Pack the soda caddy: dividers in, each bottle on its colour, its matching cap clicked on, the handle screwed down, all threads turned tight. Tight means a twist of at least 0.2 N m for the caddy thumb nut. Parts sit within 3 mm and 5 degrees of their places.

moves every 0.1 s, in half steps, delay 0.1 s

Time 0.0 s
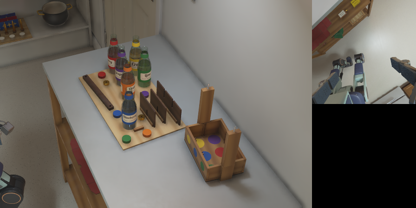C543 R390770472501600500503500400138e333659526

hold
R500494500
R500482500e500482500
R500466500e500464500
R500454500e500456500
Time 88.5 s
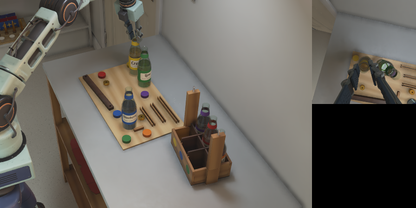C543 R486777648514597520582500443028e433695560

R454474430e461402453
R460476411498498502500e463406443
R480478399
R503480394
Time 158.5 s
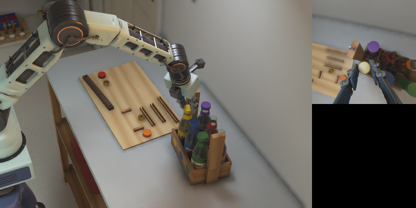C543 R536775544521593530582500443032e451665495

hold
hold
hold
hold
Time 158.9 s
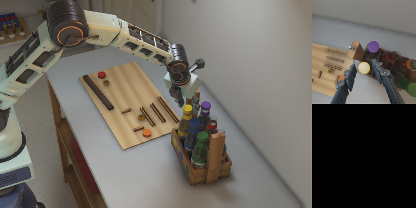C543 R536775544521593530582500443047e451665495

hold
R498490500500500502500
R496470502
R483462510498500500500
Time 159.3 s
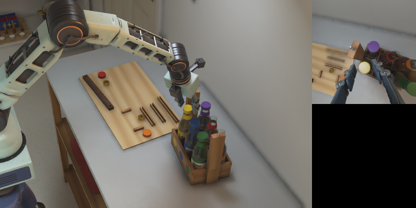C543 R536774544521593530582500443047e451665495

R457470521498498500500
R437488539496496502500
R427502554496494503500
R423518567494494503500
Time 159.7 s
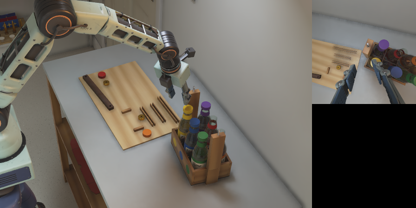C543 R525769550520594529583499444047e444659497

R429528572494494503500
R434536577496494503500
R441538575496494503500
R442538578496492503500
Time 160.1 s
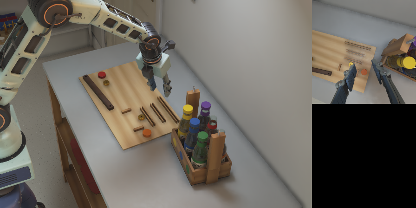C543 R510775566517595526585499448047e439658505

R438538579496492503500
R440538577496494503500
R440538577494494503500
R440538579494494503500
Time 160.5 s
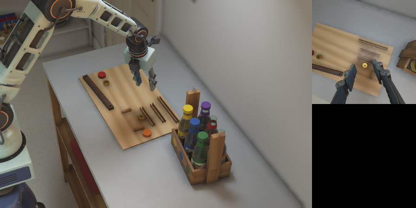C543 R497783583513597523588499453047e439661517

R438538577496494503500
R440538577496494503500
R442538578496494502500
R442538580496494502500
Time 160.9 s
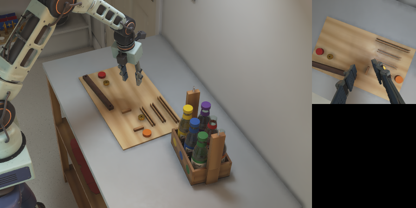C543 R484792600509598519590500457047e437667530

R440538577496494502500
R440538577496494502500
R440538579496494502500
R440538577496494502500
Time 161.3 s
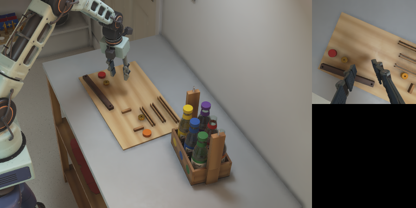C543 R471800618507599515592499461047e434675544

R440538577496494502500
R443536576498494502500
R443536576
R452530565500496500500
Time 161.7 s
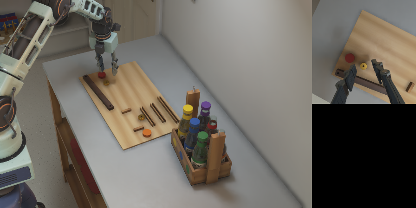C543 R458808634505599512594499465047e429687557

R462524550
R478516530
R493510511
R500506502
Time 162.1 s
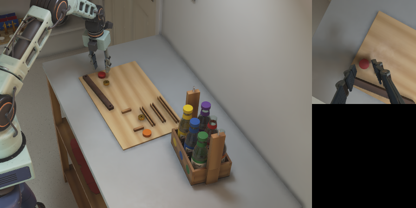C543 R451813643505599512594499466047e425696565

hold
R500502500
hold
hold
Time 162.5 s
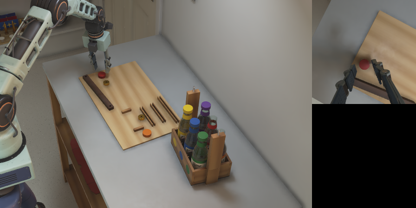C543 R451814643505599512594499466047e425696565

hold
R500512500498500502500
R500524502
R500526502
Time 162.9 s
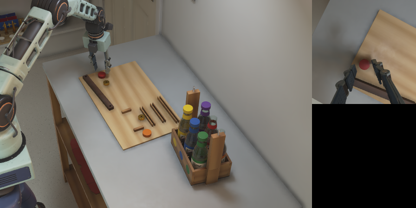C543 R451815643505599511594500466047e425697565

R500520500
R500516500
R500516500
R500510500
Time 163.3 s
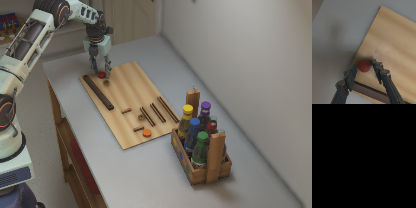C543 R451820644504599511594500466047e425701566

R500504500
hold
hold
hold
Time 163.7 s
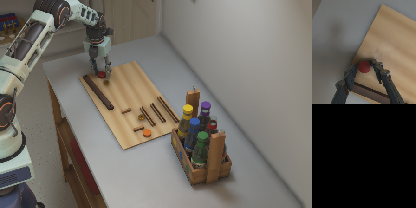C543 R451821644505599511594500466047e426701567

R500500500498500500460
R500500500498500500460
R500500500500500500460
hold
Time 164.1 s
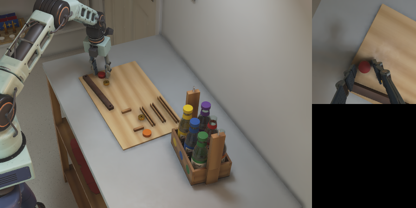C543 R451821644505599511594499466047e425702567

hold
R500500500500500500460
R500500500500500500466
hold
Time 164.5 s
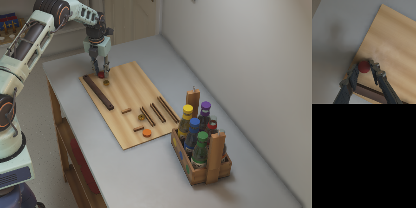C543 R451821644505599511594499466033e425702567

hold
hold
R500490498
R502472496
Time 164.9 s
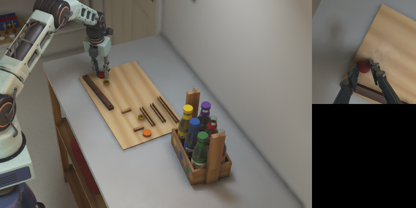C543 R451821644505599511594499466032e425702567

R514458482
R529460459
R545462441
R553462428
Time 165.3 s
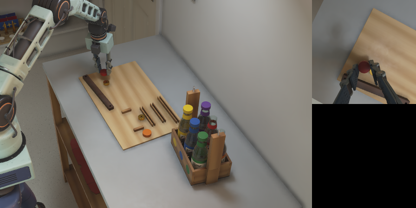C543 R455813638505599511594499466032e427694563

R558460422
R558460420
R560458419500502500500
R560458421
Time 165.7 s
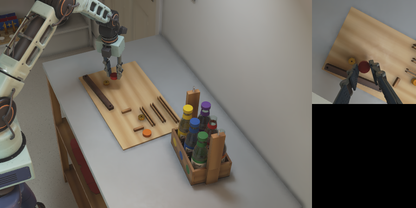C543 R468804621505599512594499466032e433682552

R558458420
R558460422
R560460421
R560460419
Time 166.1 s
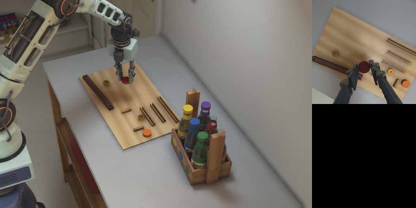C543 R481795603505599512594499465032e438673538

R560460421
R560460423
R558460422
R560462421
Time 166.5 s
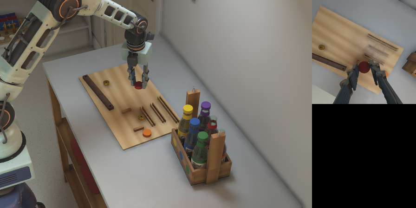C543 R494786586505599512594499466032e441667526

R560460421
R562460421500502500500
R562462423
R564464423
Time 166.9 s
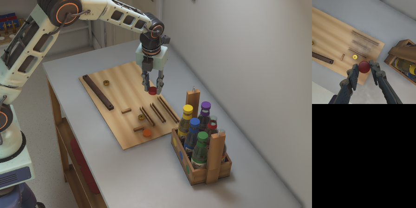C543 R507777569505599512594499465032e443663515

R565464425
R569468428
R575474432
R576482439
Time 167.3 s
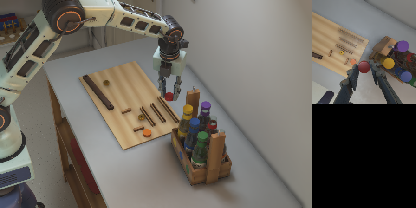C543 R522770552505599512594499465032e447664507

R581490445
R589496450500498500500
R594502455
R592508459
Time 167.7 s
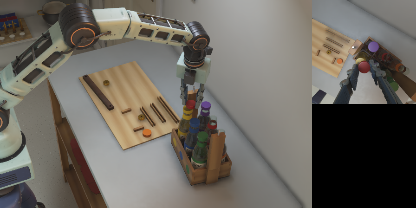C543 R540767541504599512594500466032e457672503

R579510465
R561510475
R538508484
R517506494
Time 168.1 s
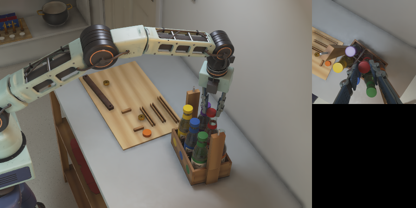C543 R556770534504599512594500466032e468687502

R504504498
hold
hold
hold
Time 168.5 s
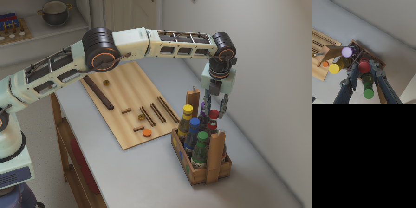C543 R557770533505599512594499466032e469689502

R500508502502500500500
R500516502
R500520500
R500522500
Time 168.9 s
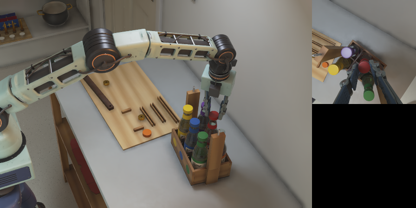C543 R557772534505599513594500466032e470689501

R500526500
R500530500
R498534500
R500540500
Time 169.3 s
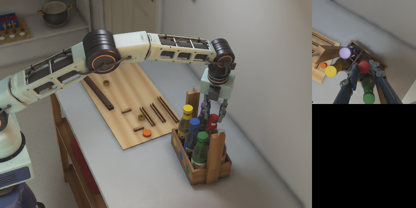C543 R557775534506599513594499466032e470690501

R500534500500498504500
R500526500
R500518500
R500514500
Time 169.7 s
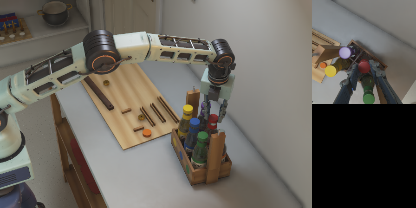C543 R557775534505599513594499466032e470691501

R500512500
hold
hold
R502502500500500500500
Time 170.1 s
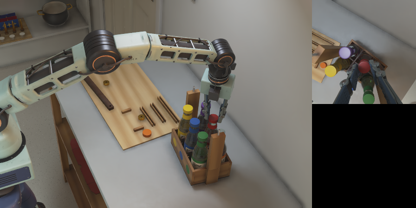C543 R557775534505599513594500466032e470691501

hold
hold
hold
R500500500
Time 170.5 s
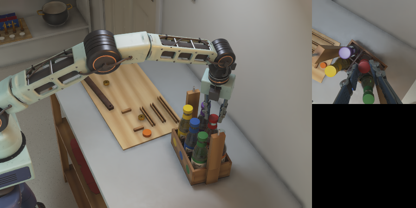C543 R557775534505599513594500466032e470690501

hold
hold
hold
hold
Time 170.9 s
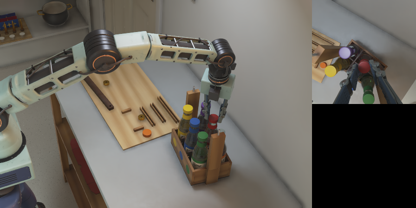C543 R557775534505599513594500466032e470690501

R500500500500500500515
hold
hold
hold
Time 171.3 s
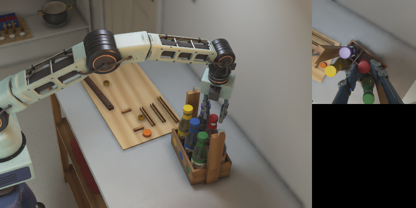C543 R557775534505599513594500466045e470690501

hold
hold
R500490500
R496472500
